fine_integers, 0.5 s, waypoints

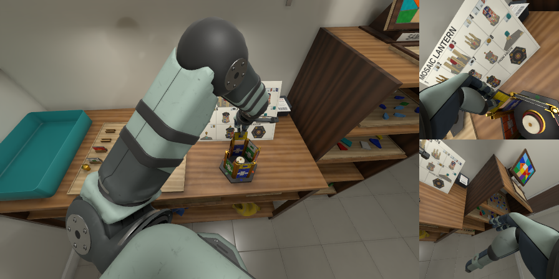R 404 -253 422, 1 0 -100, 100 0 1, 81, tips 13 -10 103, 18 89 104, 3 90 105, -11 90 102. L 541 156 176, -16 -13 -98, -77 -60 20, 0, tips 11 -32 104, 19 -44 106, 4 -45 105, -8 -36 47. Base. Head 33 53. Camera 116 39 684, 51 33 -80, 55 -84 0
40379,-25319,42176,22182,22172,79,8060,1253,-1035,10329,1775,8899,10427,330,8962,10528,-1055,8989,10218,54087,15554,17630,26553,-12898,-1226,38,1051,-3184,10387,1860,-4447,10572,375,-4517,10536,-826,-3574,4709,0,0,0,5779,9198

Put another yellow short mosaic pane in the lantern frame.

40388,-25307,42173,22175,22163,53,8060,1251,-1032,10330,1776,8897,10428,329,8961,10529,-1056,8988,10219,53390,15077,16976,28337,-13791,181,0,1235,-5088,9590,1669,-3211,10091,411,-3537,10015,-824,-3578,4701,5,0,-4,5774,9194
